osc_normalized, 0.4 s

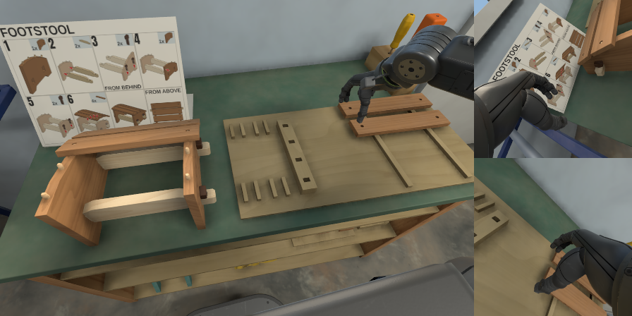R 505 -403 869, -9 0 -100, 99 -6 -9, 68, tips 13 -1 105, 20 80 106, 5 80 105, -9 34 55, -18 33 50. L 559 416 950, 0 0 -100, -71 71 0, 42, tips 12 -12 104, 20 -67 105, 6 -67 105, -8 -34 55, -18 -33 50. Base. Head -13 53. Camera 137 -28 1269, 57 -13 -81, -22 -97 -1

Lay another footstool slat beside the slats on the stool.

[-0.020, -0.578, -0.156, -0.004, -0.067, 0.006, -0.69, 0.000, 0.000, 0.000, 0.000, 0.000, 0.000, 0.000, 0.000, 0.000, 0.000, 0.000, 0.000, 0.000, 0.000, 0.000, 0.000, 0.000, 0.000, 0.000, 0.000, 0.000, -0.06, 0.000, 0.000, 0.000, 0.000, 0.000, 0.000, 0.000, 0.000, 0.000, 0.000, 0.000, 0.000, 0.000, 0.000, 0.000, 0.000, 0.000, 0.000, 0.000, 0.000]
